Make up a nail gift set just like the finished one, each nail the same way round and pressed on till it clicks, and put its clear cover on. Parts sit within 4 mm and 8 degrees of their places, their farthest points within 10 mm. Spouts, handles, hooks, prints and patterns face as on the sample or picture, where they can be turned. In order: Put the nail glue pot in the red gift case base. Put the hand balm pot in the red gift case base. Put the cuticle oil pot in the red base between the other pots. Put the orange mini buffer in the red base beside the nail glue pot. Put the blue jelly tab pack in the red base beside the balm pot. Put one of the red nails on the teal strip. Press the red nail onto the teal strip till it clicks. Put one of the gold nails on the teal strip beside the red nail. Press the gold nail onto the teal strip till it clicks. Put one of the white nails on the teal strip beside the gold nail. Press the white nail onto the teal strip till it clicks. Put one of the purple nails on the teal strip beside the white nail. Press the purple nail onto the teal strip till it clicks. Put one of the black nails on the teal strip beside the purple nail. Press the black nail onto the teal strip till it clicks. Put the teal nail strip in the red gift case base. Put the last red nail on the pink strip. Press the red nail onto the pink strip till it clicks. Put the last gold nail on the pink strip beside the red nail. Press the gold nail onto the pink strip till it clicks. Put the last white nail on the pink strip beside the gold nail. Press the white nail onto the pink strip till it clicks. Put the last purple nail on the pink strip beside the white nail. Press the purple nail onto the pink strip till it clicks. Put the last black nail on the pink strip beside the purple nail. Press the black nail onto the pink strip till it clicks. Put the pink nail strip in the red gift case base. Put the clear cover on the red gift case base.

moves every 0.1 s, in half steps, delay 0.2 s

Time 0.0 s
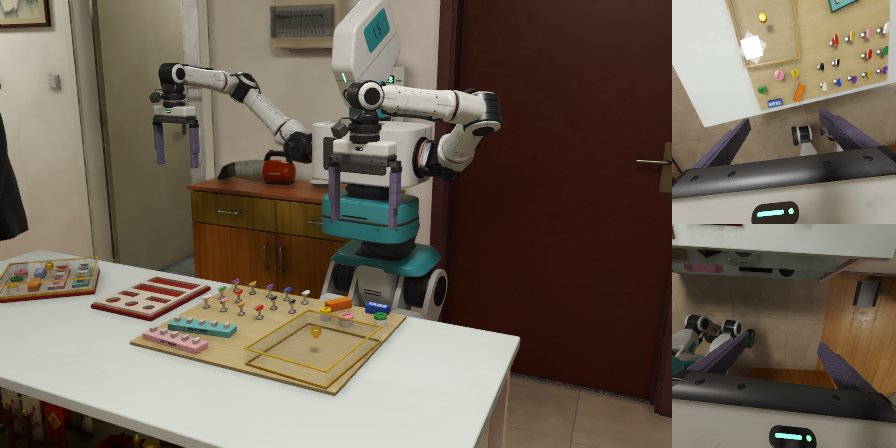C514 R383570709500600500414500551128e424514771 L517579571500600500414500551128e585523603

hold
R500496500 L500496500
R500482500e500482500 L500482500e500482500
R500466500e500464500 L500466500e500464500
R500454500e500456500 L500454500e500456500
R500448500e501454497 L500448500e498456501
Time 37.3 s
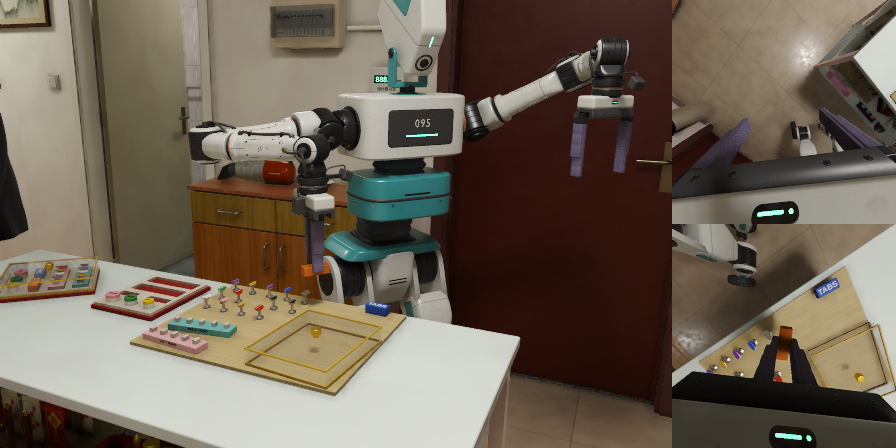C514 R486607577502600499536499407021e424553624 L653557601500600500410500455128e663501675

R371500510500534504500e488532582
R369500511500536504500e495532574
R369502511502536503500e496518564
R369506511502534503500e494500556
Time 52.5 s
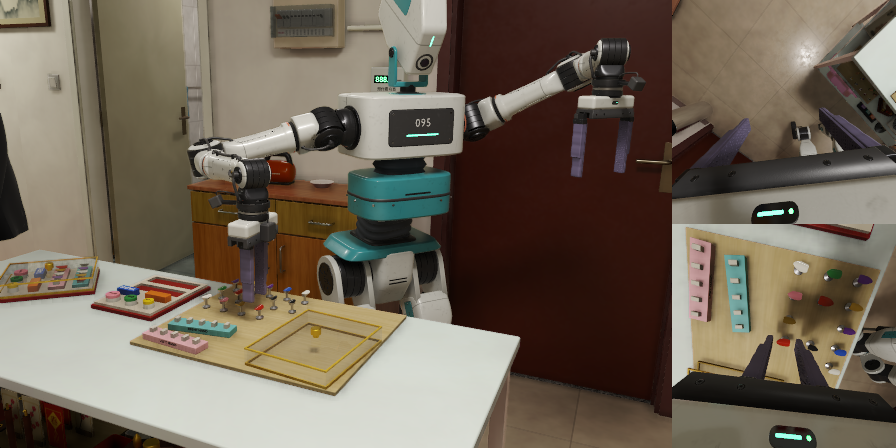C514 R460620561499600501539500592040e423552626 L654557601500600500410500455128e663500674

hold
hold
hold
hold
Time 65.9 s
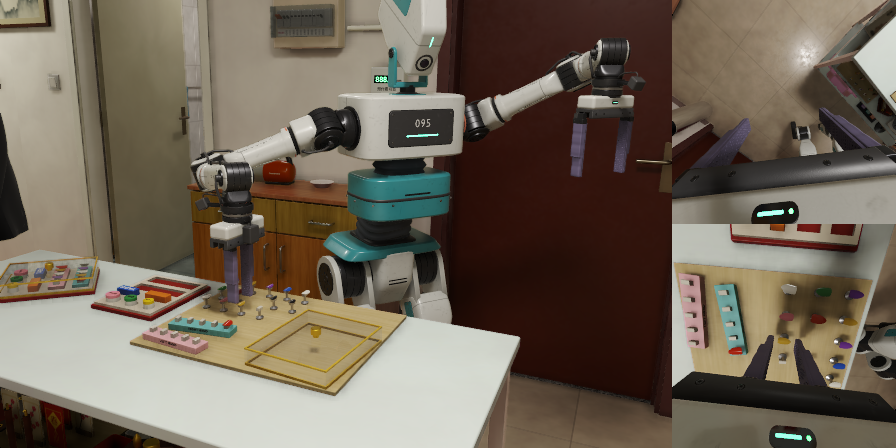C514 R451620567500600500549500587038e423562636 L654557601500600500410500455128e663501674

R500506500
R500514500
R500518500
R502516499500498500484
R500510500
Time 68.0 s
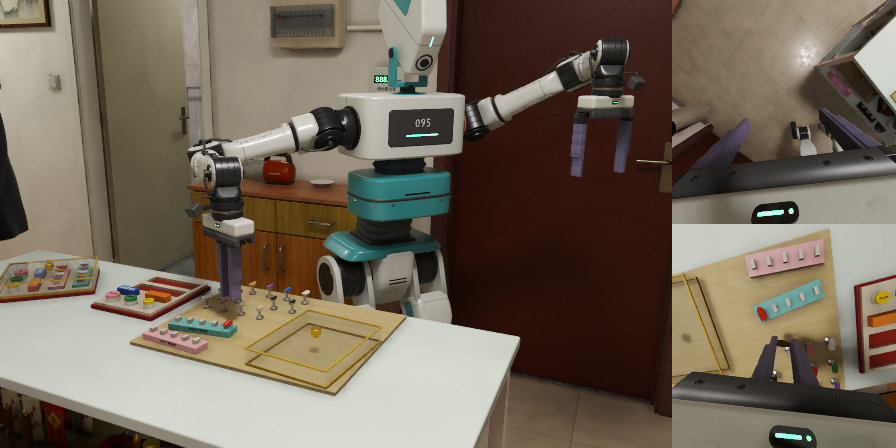C514 R446616557500600500420500560024e423552628 L654557601500600500410500455128e663500675

R491502475498402501500e503472480
R490502478499402503500
R490504478500402500500
R489506476500402500500
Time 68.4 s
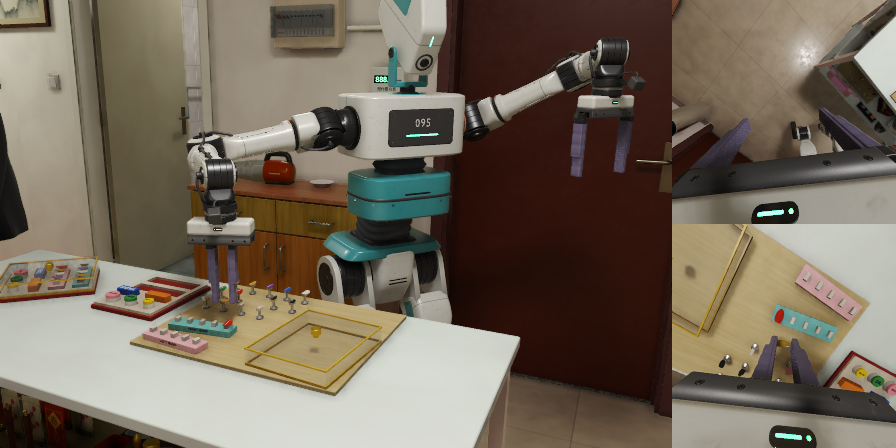C514 R444617551500600500402500481024e424547623 L654557601500600500410500455128e663500675

R489506476498402501500
R492510477498406501500
R490514478500412500500
R493516483500434500500
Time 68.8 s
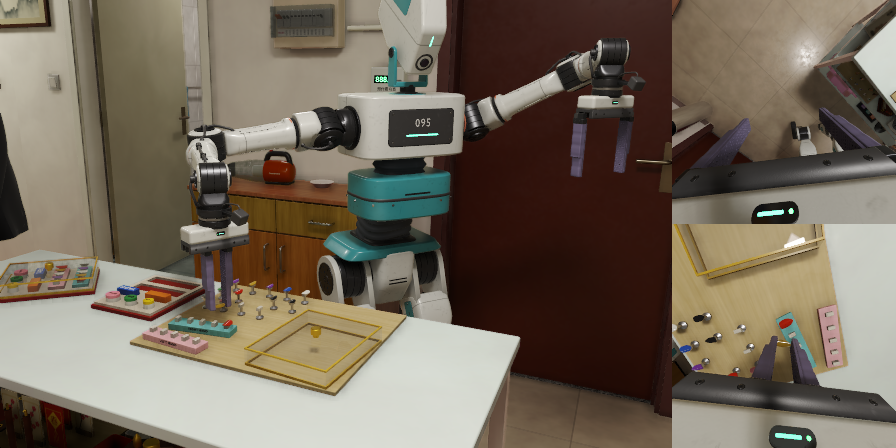C514 R442618546500600500433500426024e425542619 L654557601500600500410500455128e663500675

R495516491500460500500
R498512497498480501500
hold
hold
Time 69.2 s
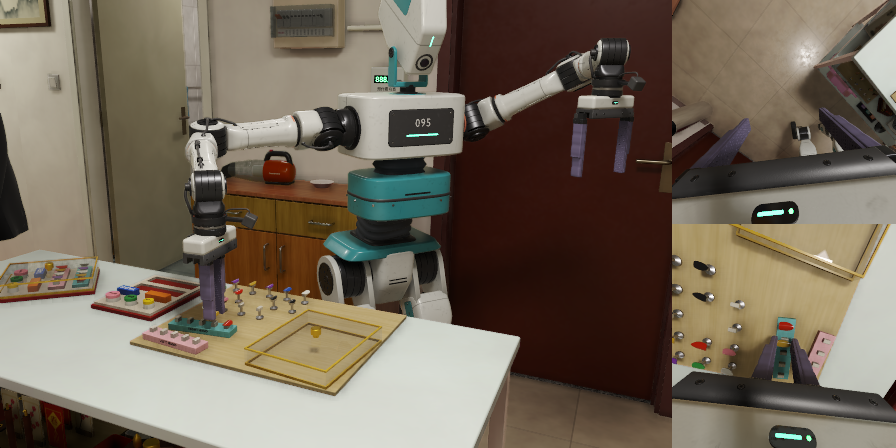C514 R440622543500600500470500405024e427539616 L654557601500600500410500455128e663500675

hold
R500506500500502500496
R500512500500502500509
R500514500
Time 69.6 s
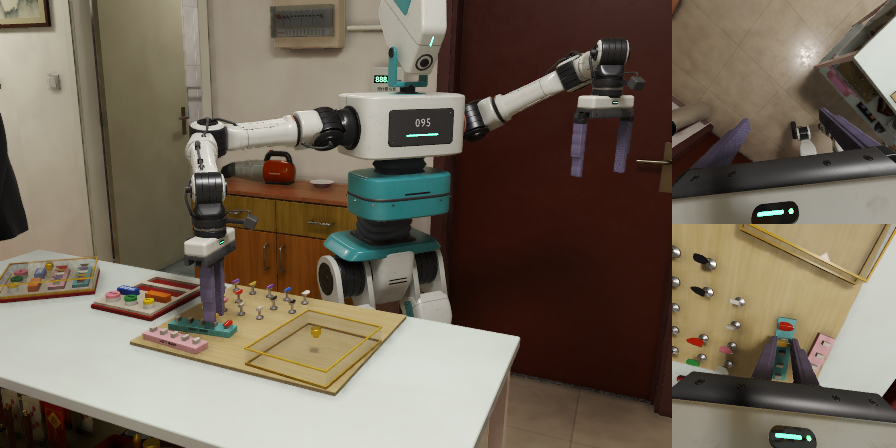C514 R441622543500600500471499404024e427539616 L654557601500600500410500455128e663500675

R500512500
R500510500
R500508500500500500509
hold
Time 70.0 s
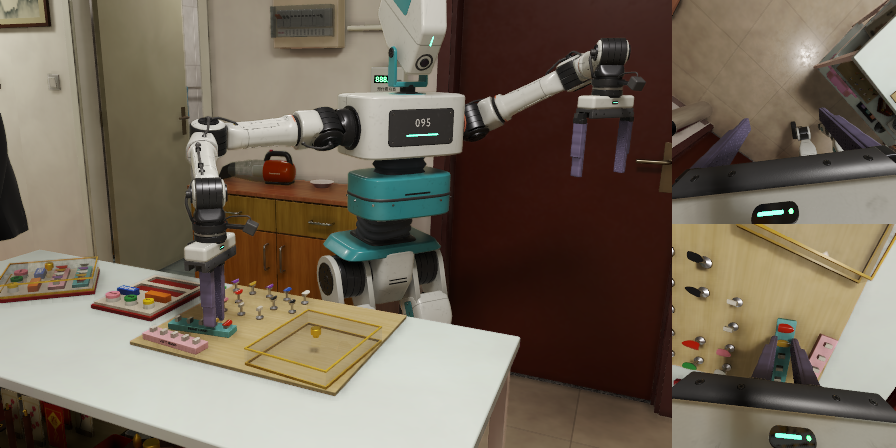C514 R441625543500600499471499404025e427538615 L654557601500600500410500455128e663500674

R500508500502500499510
R500504500502500499507
hold
R500494500
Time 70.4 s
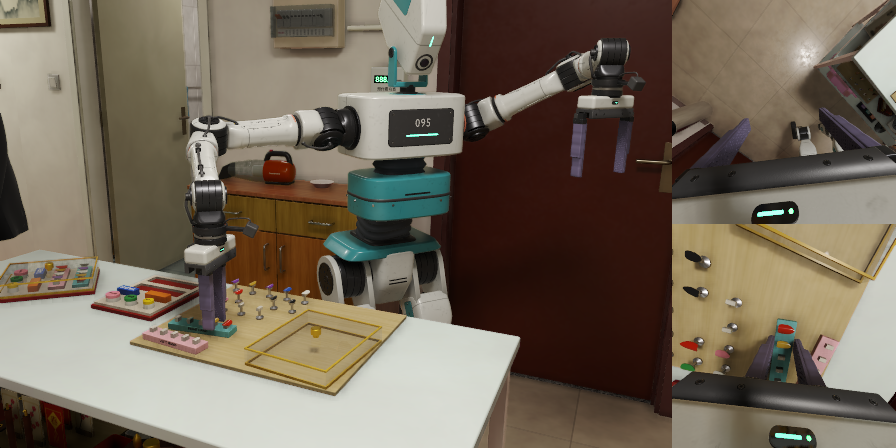C514 R441626543500600500471500404035e427538614 L654557601500600500410500455128e663500675

R500488500
R500484500
R500484500
R500488500
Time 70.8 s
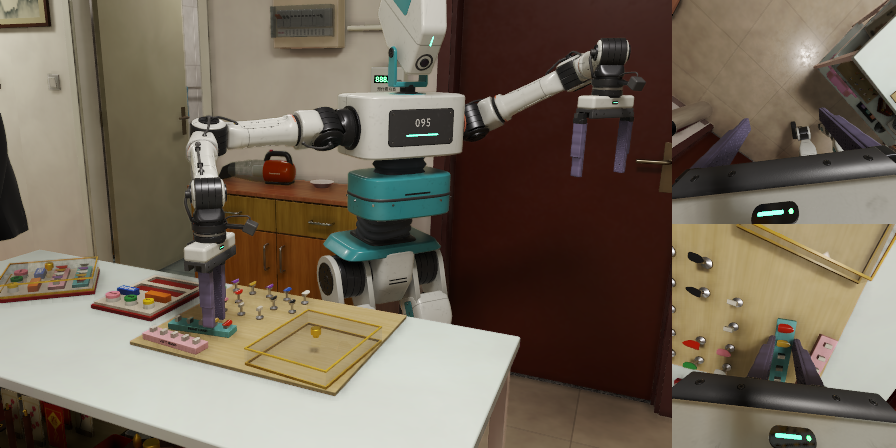C514 R440624543500600500471500404032e427538615 L654557601500600500410500455128e663500675

hold
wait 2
R500502500500500500468
hold
R500500500
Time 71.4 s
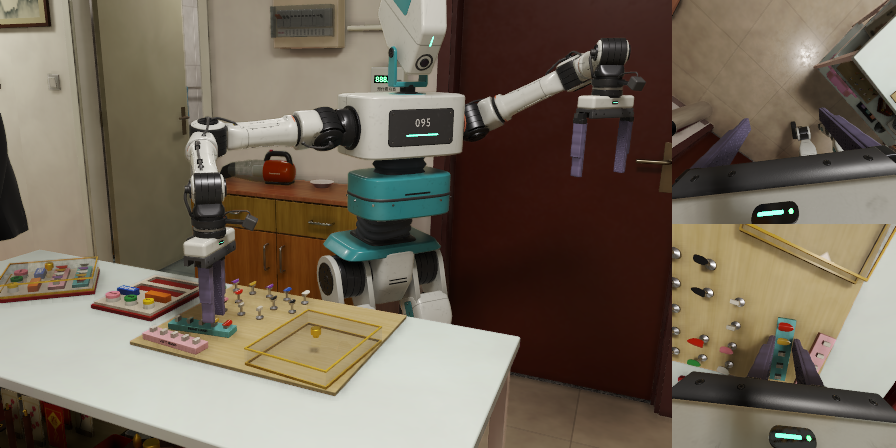C514 R441622543500600500471500404032e427539615 L654557601500600500410500455128e663500675

hold
hold
hold
hold
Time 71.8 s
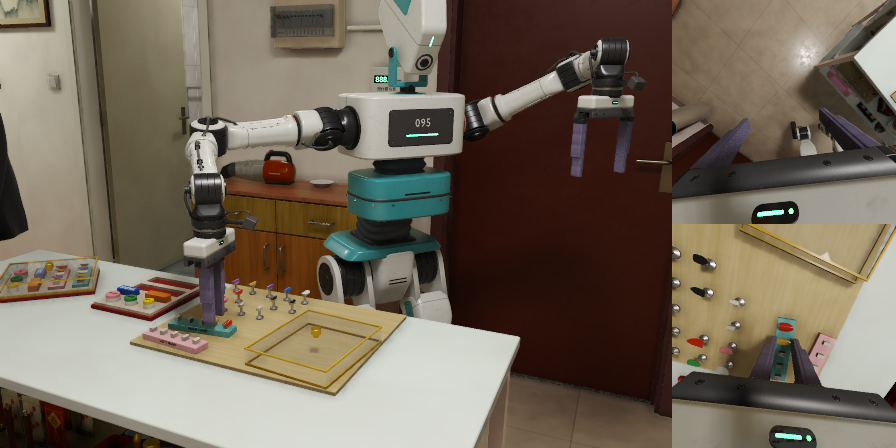C514 R440622543500600500471500404000e427539615 L654557601500600500410500455128e663500675

hold
R500502500
R500506500
R498508501
R498506501
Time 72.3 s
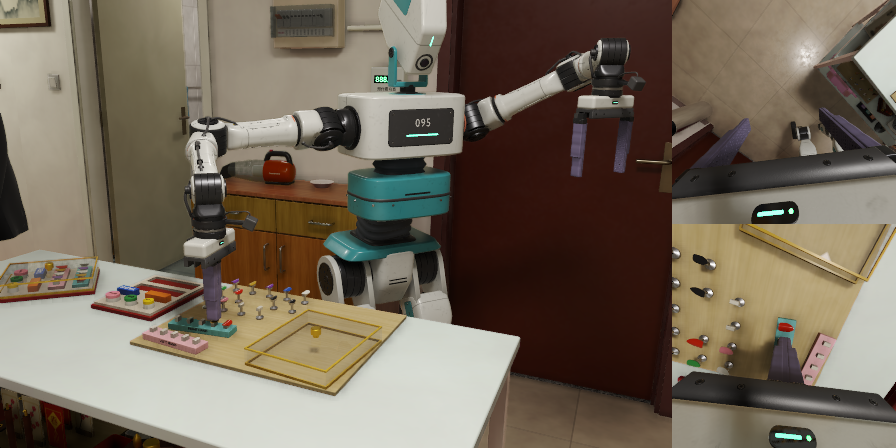C514 R441623543500600500471500404000e427539615 L654557601500600500410500455128e663500675

hold
hold
R498512501
R498520501
R498530501
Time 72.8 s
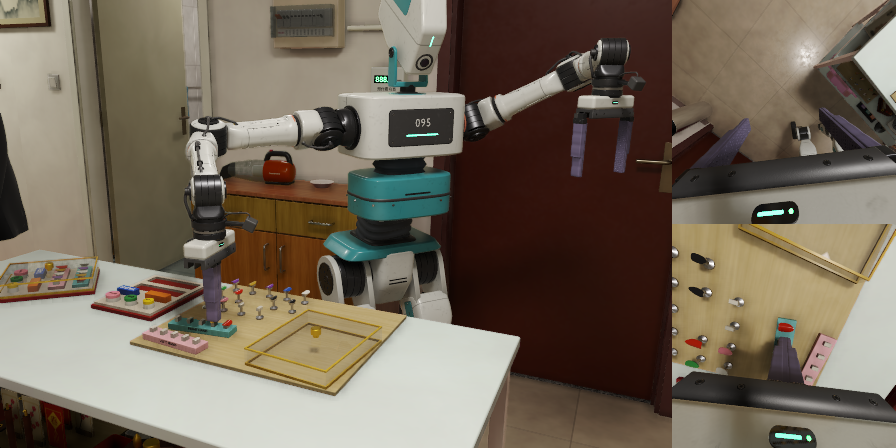C514 R440623543500600500471500404000e427538615 L654557601500600500410500455128e663500674

R498538501
R497540504
R497538504
R497528504
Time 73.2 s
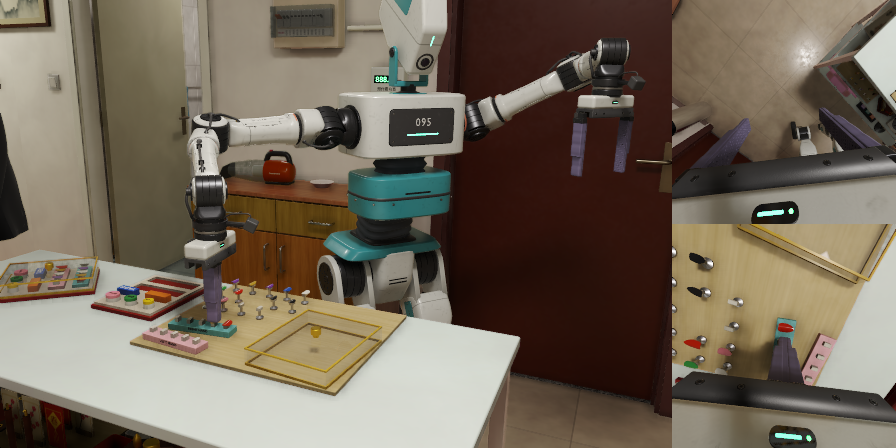C514 R441623543499600500471499404000e428537614 L654557602500600499410500455128e663500675

R497518504
R497512504
R499506503
hold
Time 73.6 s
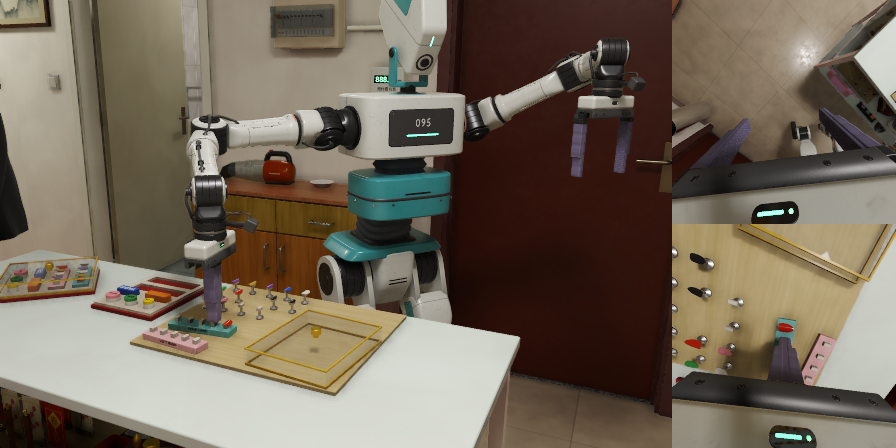C514 R441623543500600500471500404000e427538615 L654557601500600500410500455128e663501675

hold
hold
R498516501
R498526501
R497540502
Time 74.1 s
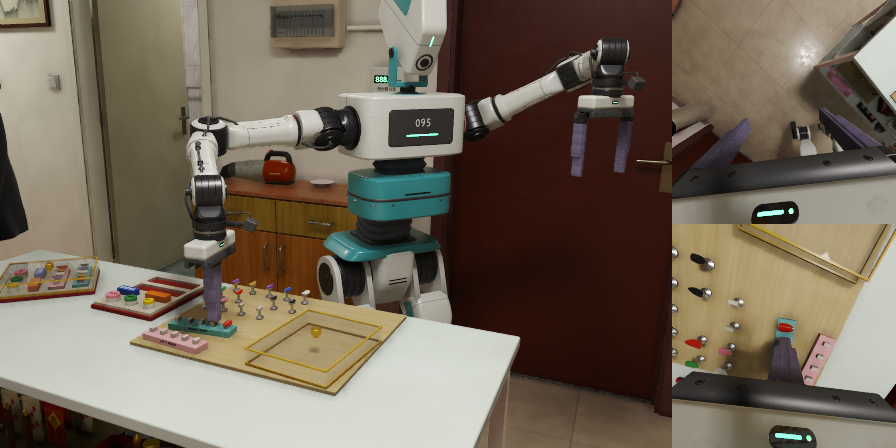C514 R441623543500600500471500404000e427538615 L654557601500600500410500455128e663500674

R497552504
R497554504
R497548504
R497536504
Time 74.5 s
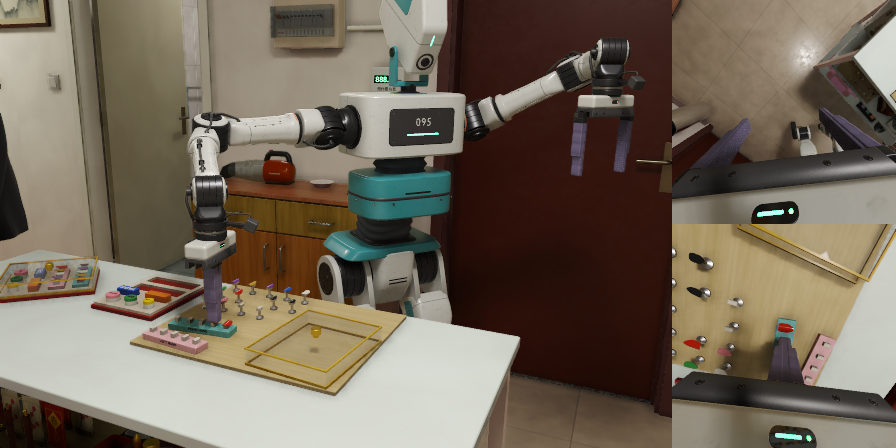C514 R441624543499600499471499404000e428536613 L654556602500600499410499456128e663500674

R497522504
R497512504
R499506503
R498504501
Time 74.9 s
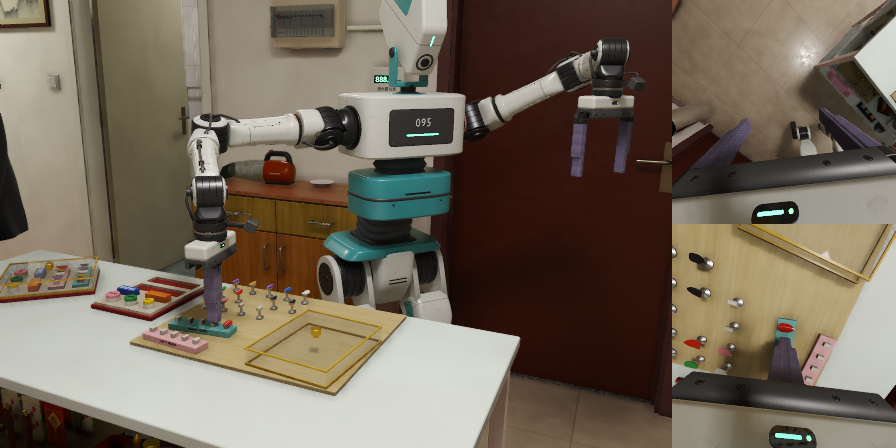C514 R441623543499600500471500404000e427538614 L654557601500600500411500455128e663501675

hold
hold
R497490504
R497478511500502500539
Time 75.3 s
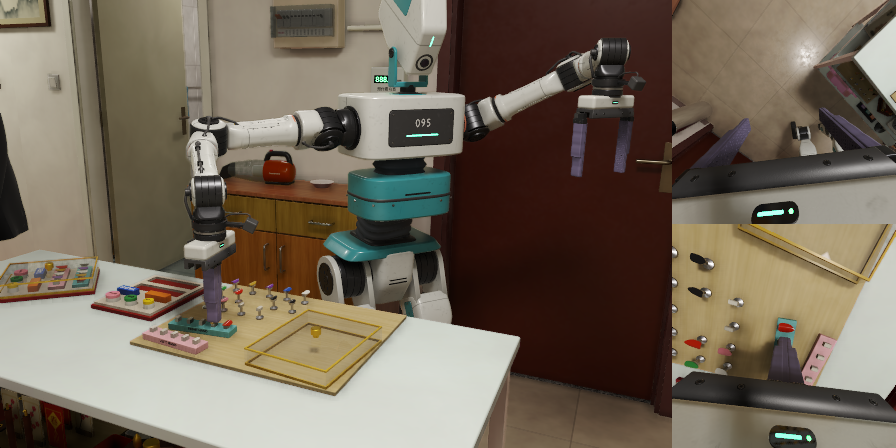C514 R441623543500600500471500404000e427538615 L654557601500600500410500455128e663500675

R491468537499508498500
R479470569500516500500e478588576
R468482591500522500500e483586589
R463492603501524502500e490574597
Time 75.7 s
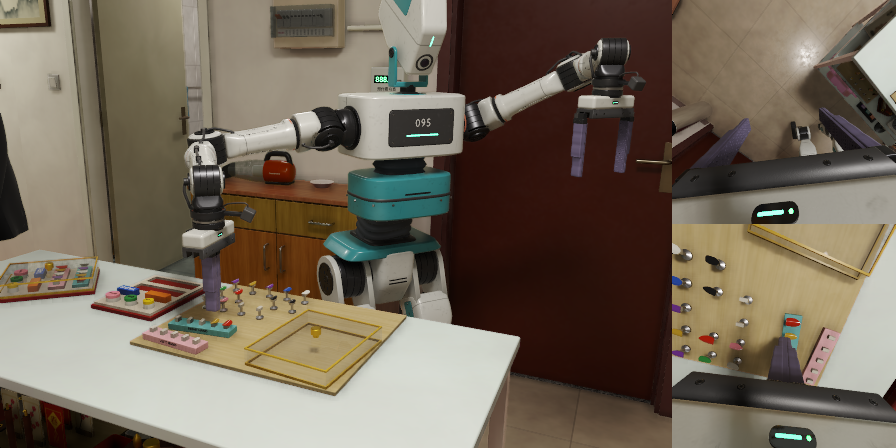C514 R438617551501600500465500406002e424551625 L654557601500600500410500455128e663500674

R465506602501524502500
R470514590503520501500
R479520562503514501500
R489522534503508501500
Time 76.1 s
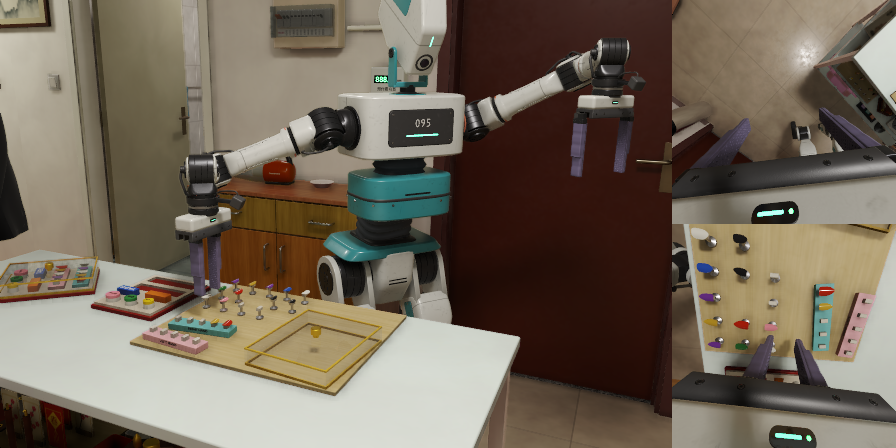C514 R431618572500600499449499414039e423566646 L654557601500600500410500455128e663501674

R496514514
hold
hold
R500508500
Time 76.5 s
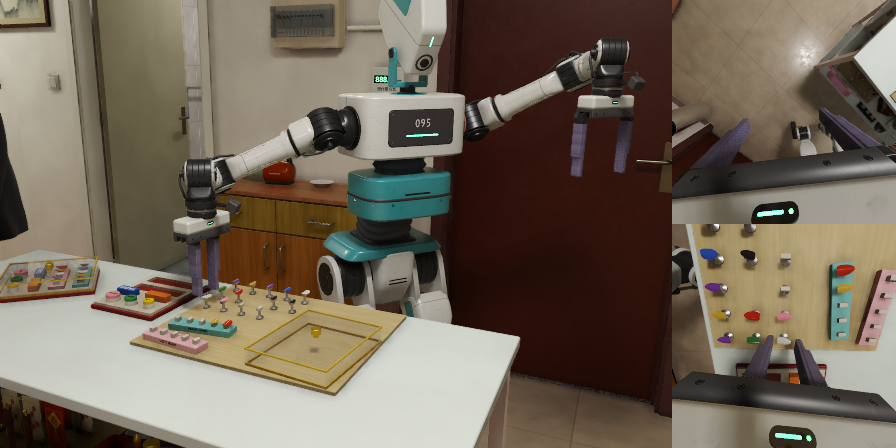C514 R429620577500600500446500416039e423568650 L654557601500600500410500455128e663500674

R500516500500498500500
R500518500
R500516500
hold
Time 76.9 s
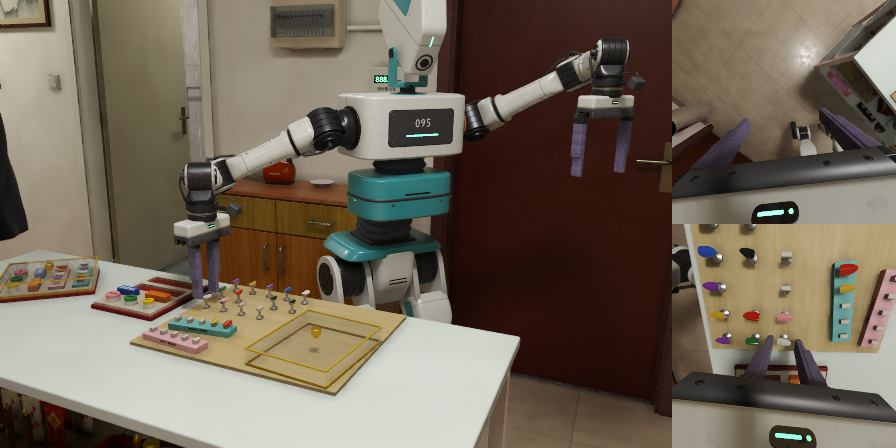C514 R429623577500600500447500415039e424568651 L654557601500600500410500455128e663500674

hold
R500500500500500500484
hold
hold
hold
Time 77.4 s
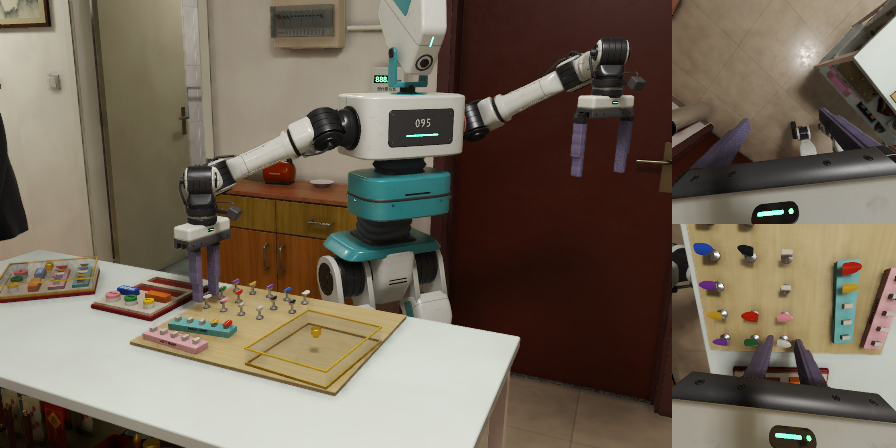C514 R429624577500600500447500415038e424568651 L654557601500600500410500455128e663500675

R500498500
R500486500
R501474493500498500496
R505468463500490500500
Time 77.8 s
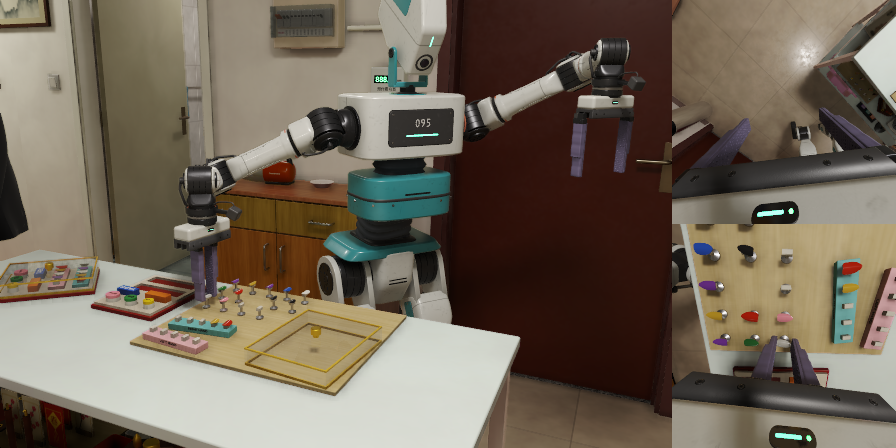C514 R429624577500600500447500415025e424568651 L654557601500600500410500455128e663500675

R509466433500484500500
R513478408500478500500
R515492395500474500500e500432406
R516506397497476499500e507422409
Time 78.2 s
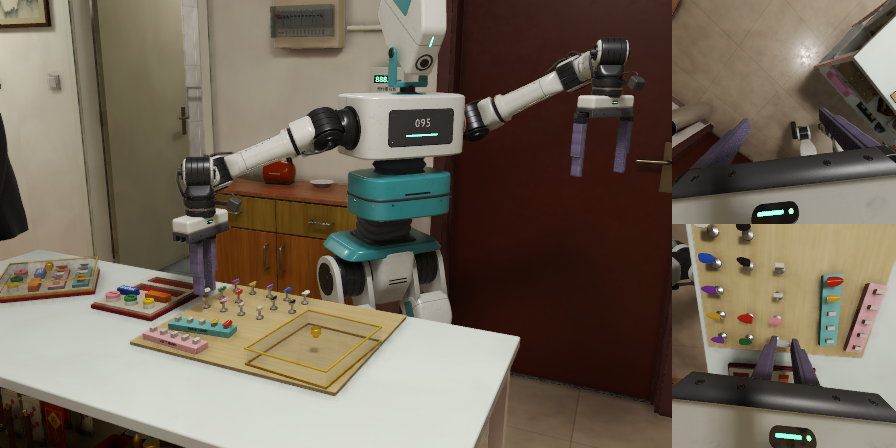C514 R431617567500600500455500411025e423561637 L654557601500600500410500455128e663500675

R513518413497480499500
R507526446497488499500
R502526478
R500520496497498499500
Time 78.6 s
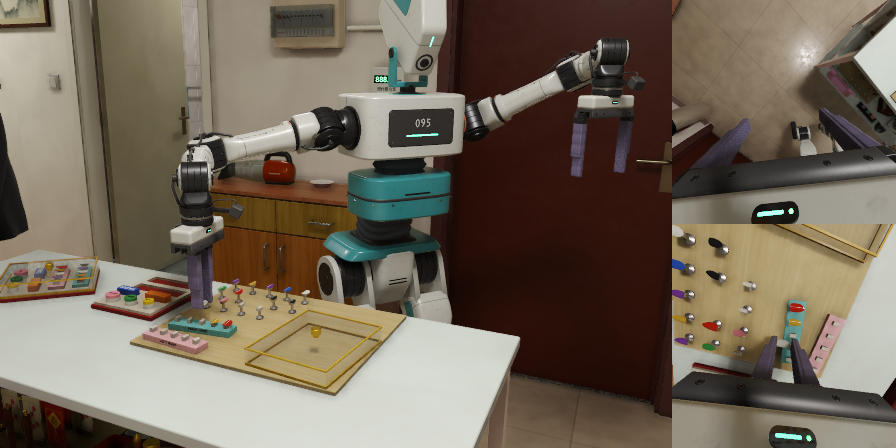C514 R434619547500600501470501405025e425544619 L654557601500600500410500455128e663500675

hold
hold
hold
R501506502500502500509
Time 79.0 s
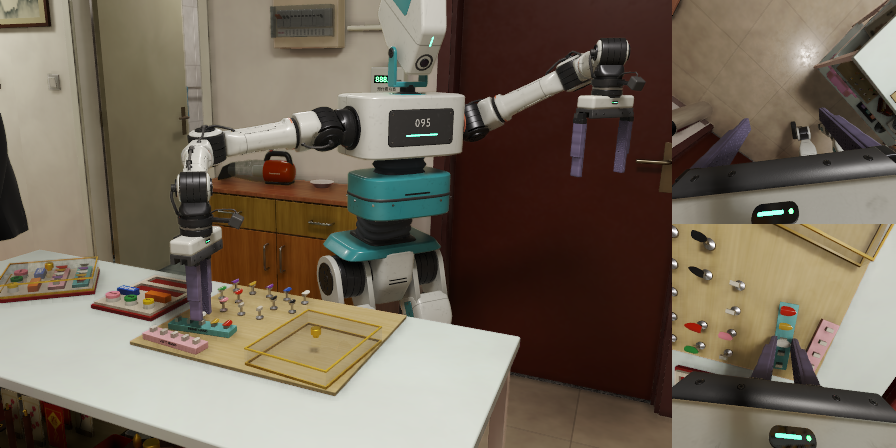C514 R434622545500600500472500404025e425544619 L654557601500600500410500455128e663500675

R499512503500504500500
R499514503
R500514500
R500510500500500500509
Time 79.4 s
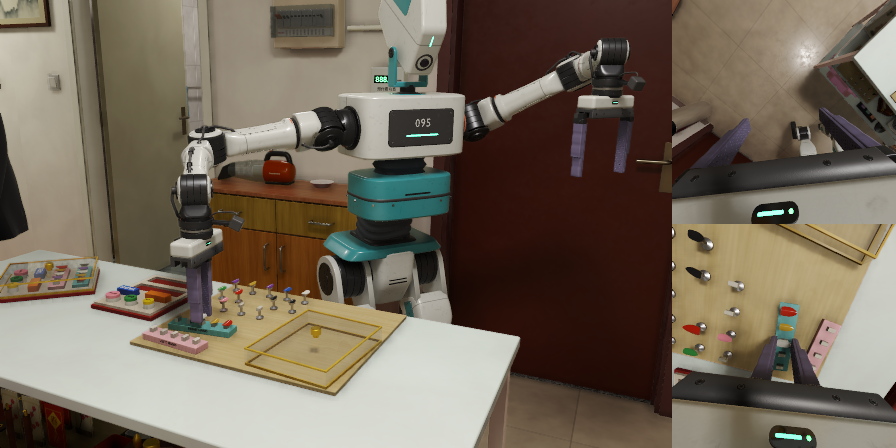C514 R434624546500600500470500405026e425544619 L654557601500600500410500455128e663500675

R500508500500500500509
hold
R500504500500500500510
R499502498500500500507
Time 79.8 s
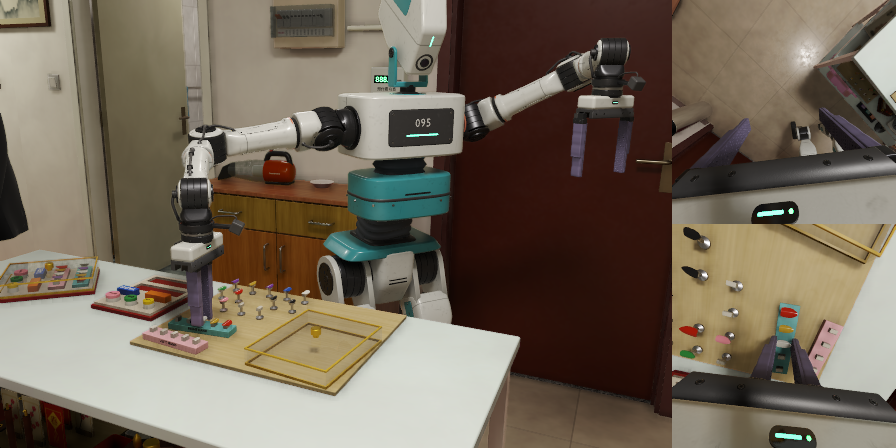C514 R434625546500600500470500405026e425544619 L654557601500600500410500455128e663500675

hold
R500494500
R501488502
R500484500
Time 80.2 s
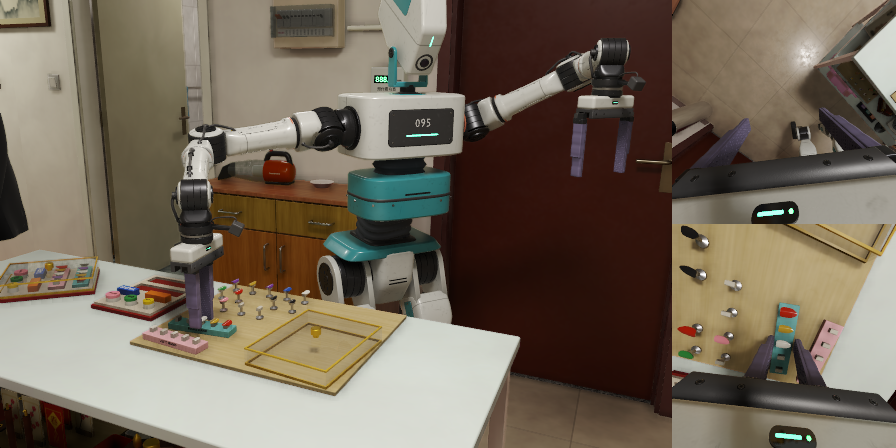C514 R434625545500600500470500405033e425544619 L654557601500600500410500455128e663500675

R500484500
R500490500
hold
hold
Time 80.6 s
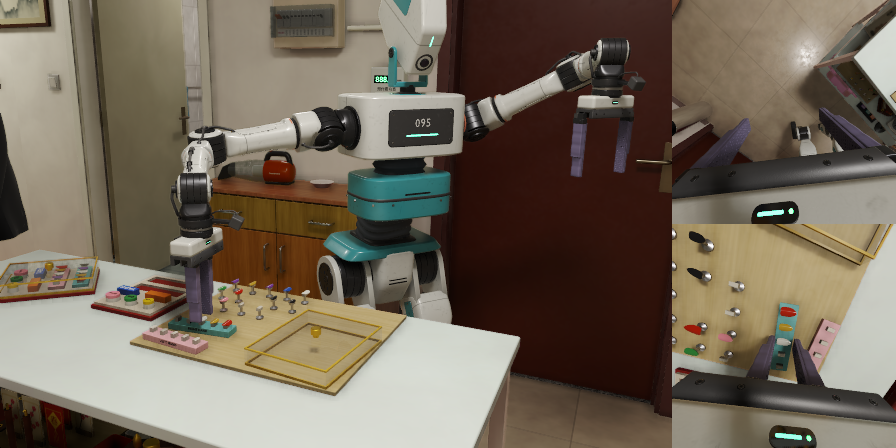C514 R434622545500600500470500405033e425545620 L654557601500600500410500455128e663500675

R500500500500500500467
hold
hold
hold
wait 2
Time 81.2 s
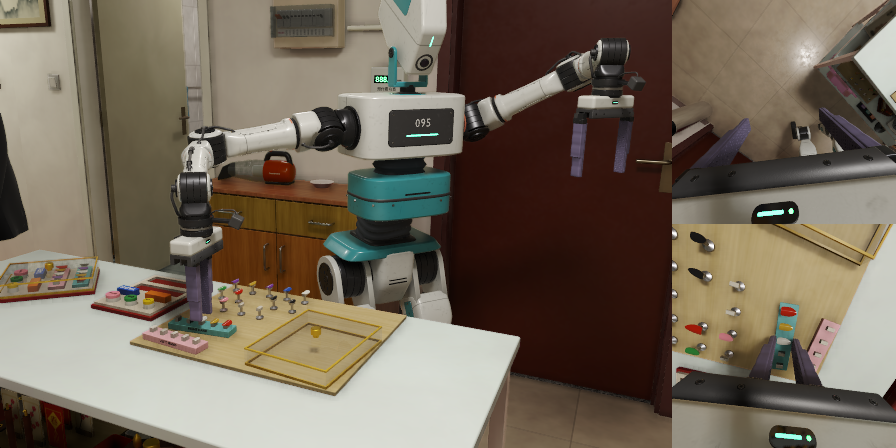C514 R434622545500600500470500405007e425545620 L654557601500600500410500455128e663500675

hold
R500504500
R500508500
hold
R500504500
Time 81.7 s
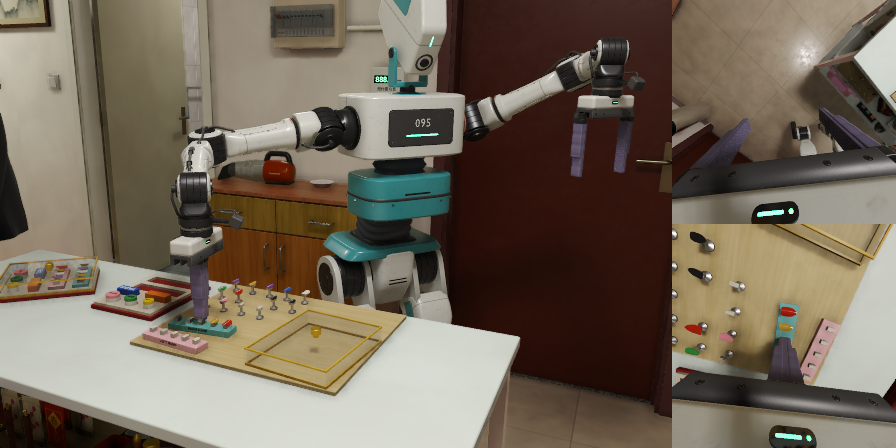C514 R434623545500600500470500405000e425545619 L654557601500600500410500455128e663500675

hold
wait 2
R500514500
R498524501
R498536501
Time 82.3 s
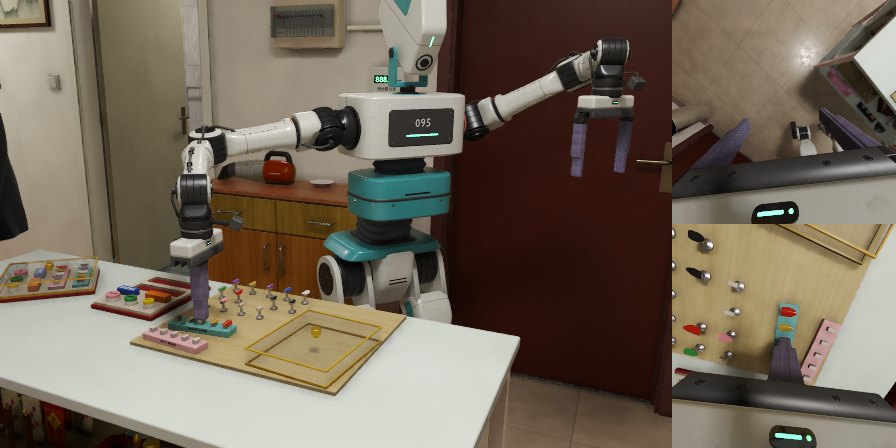C514 R434623545500600500470500405000e425544619 L654557601500600500410500455128e663500674

R499548503
R499550503
R499546503
R497510495502500499510
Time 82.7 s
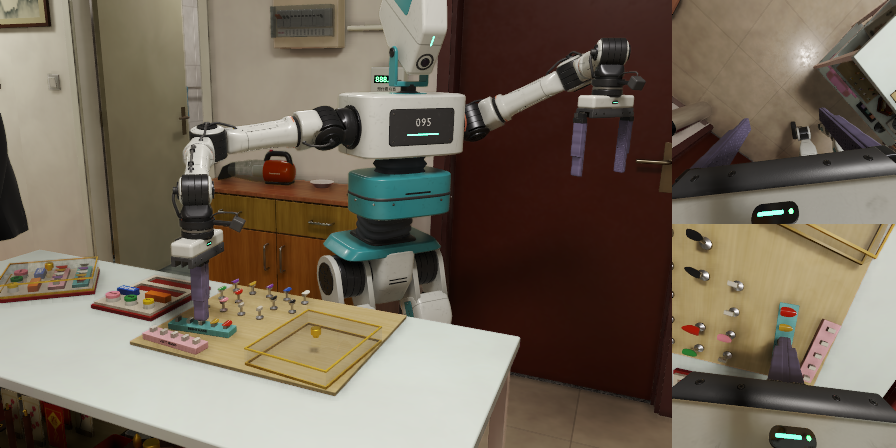C514 R434624545499600499470499405000e426542618 L654557602500600499410499456128e663500674

R497510495502500499505
hold
hold
R497510504
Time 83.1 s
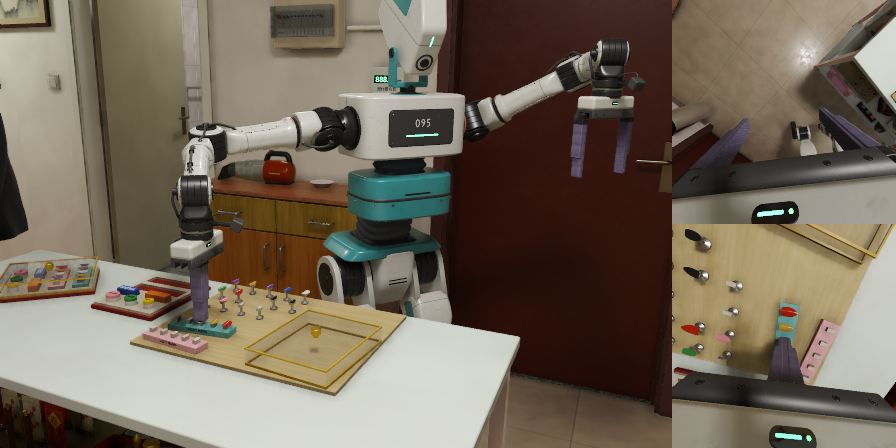C514 R434623544499600500470500405009e426542617 L654557601500600500410500455128e663501675

L498500497
R497510504500500500500
R497512506
R497514511499502498500
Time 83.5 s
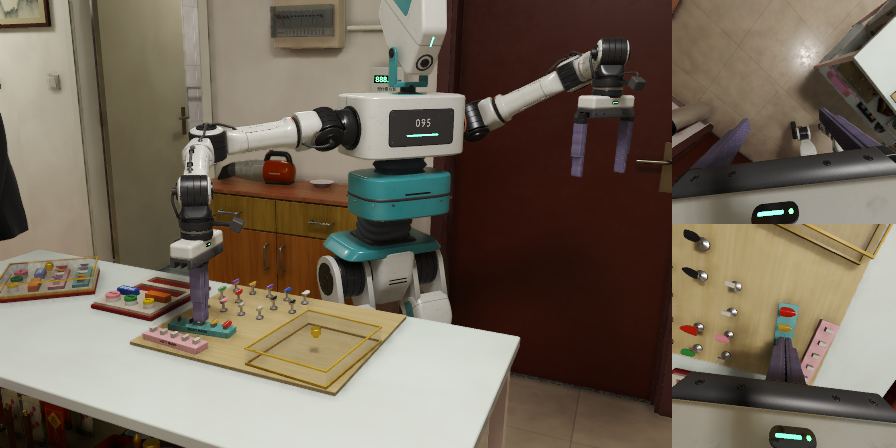C514 R434623544500600500470500405001e426543618 L654557601500600500410500455128e663500674

R496514514
hold
hold
R498496513
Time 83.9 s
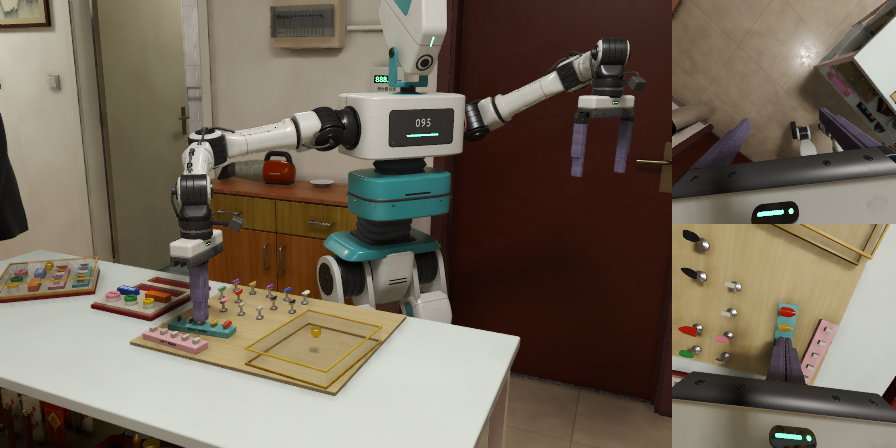C514 R434623545500600497470498405000e425546620 L654557601500600500410500455128e663500674

R502478520504500500538
R526464543502504499500
R552462577503508501500 L501500502
R560474599501510502500e492560573
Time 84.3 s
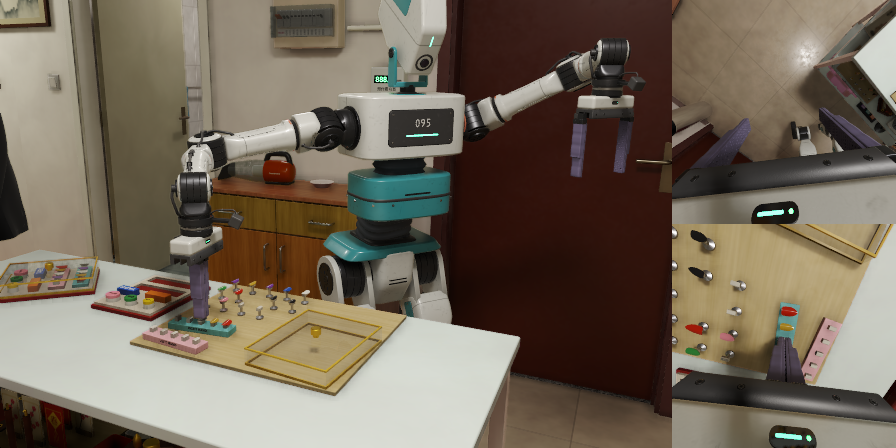C514 R434620548501600499469499405000e424551625 L653557600500600500410500455128e663500674

R565486608500512500500e495554578
R568498613502512499500
R568506613503512498500
R567514609503510498500
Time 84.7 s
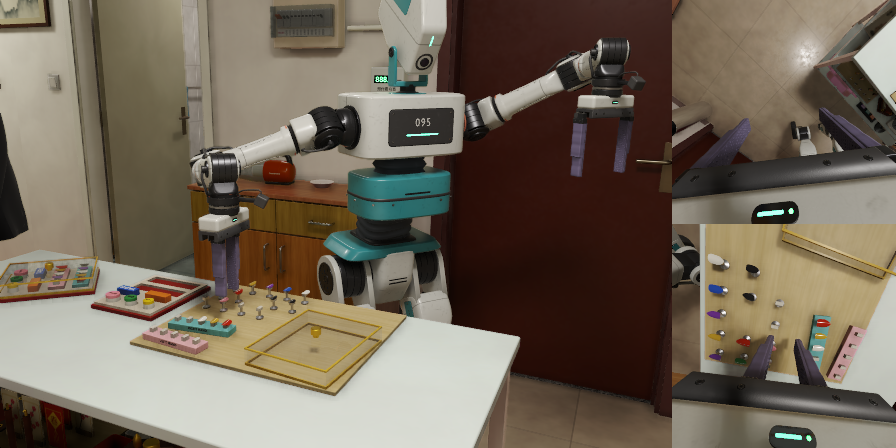C514 R448615569500600498461498408038e423565642 L653557601500600500410500455128e663501674

R562522599502510499500
R543528570
R524528539503504498500
R511518517
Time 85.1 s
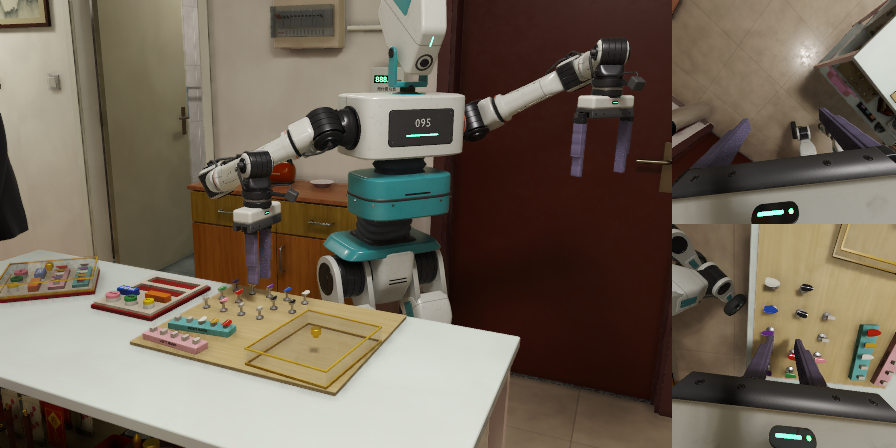C514 R461619591500600498454498411038e425572656 L654557601500600500410500455128e663500674

hold
hold
hold
hold
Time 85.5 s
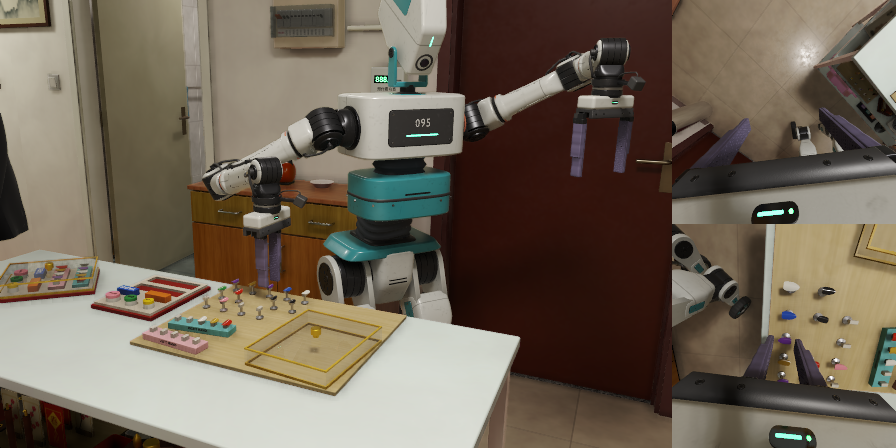C514 R463622595501600500453500412038e426572657 L654557601500600500410500455128e663500674

hold
R500508500500498500500
R500516500500496500500
R500518500500496500500
R500514500500498500484
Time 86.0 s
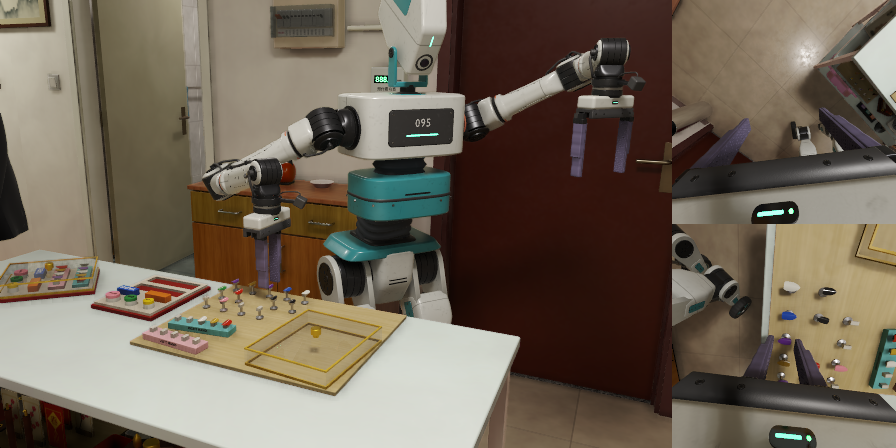C514 R463623594501600500455500411038e426573658 L654557601500600500410500455128e663500675

R500508500
hold
hold
hold
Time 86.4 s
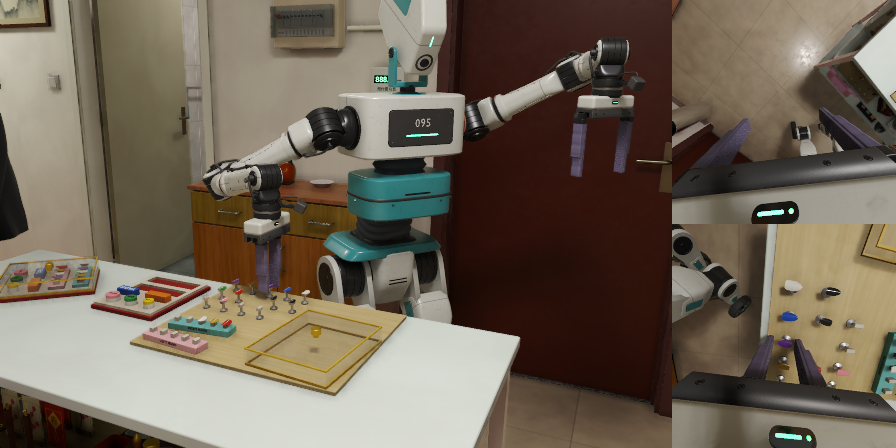C514 R463625594501600500456500410025e426573658 L654557601500600500410500455128e663500674

hold
R500498500
R500484500500504500497
R497470495500512500500
R483466477500540500500e495488478
